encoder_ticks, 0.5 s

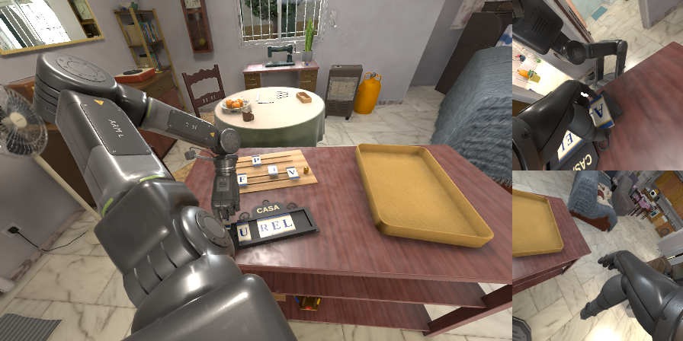R joints 120 32 -71 101 -98 104 -113, 462 -100 1186, -1 0 -100, 100 0 -1, 96, tips 15 -12 123, 21 106 124, 4 106 125, -13 107 122, -28 104 102. L joints 36 122 -67 120 -46 74 45, 128 450 874, -1 1 -100, 50 87 0, 47, tips 15 -6 124, 15 -91 125, 7 -45 63, -10 -42 56, -22 -42 51. Torso joints 242. Base. Head 62 38. Camera 76 78 1340, 32 70 -64, 88 -47 -8
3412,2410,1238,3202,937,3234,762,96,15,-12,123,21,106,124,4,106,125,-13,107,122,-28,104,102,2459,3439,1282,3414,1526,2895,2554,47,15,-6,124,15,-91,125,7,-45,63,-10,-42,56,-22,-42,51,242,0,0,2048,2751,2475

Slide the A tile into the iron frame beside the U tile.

3413,2409,1239,3202,937,3234,762,96,15,-12,123,21,106,124,4,106,125,-13,107,122,-28,104,102,2468,3455,1173,3478,1553,2737,2611,32,16,-19,124,16,-78,126,7,-45,62,-10,-42,57,-21,-41,52,241,0,0,2048,2749,2475
